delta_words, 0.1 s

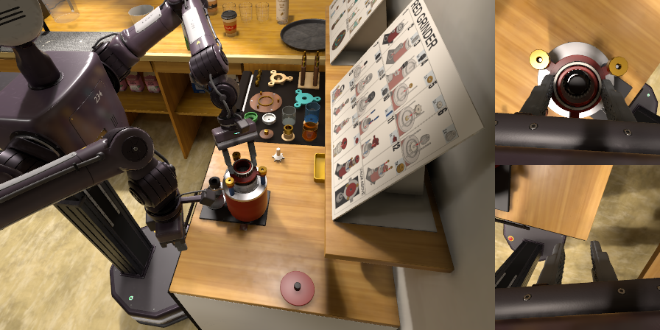R -198 624 325, 0 100 0, 20 0 -98, 32. L -62 648 556, 13 93 -35, -94 0 -35, 58. Base. Camera 856, -6 76 65, 100 7 0

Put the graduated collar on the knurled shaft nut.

R right 0 tipaway 0 L down 5 away 1 close 10 B500500500
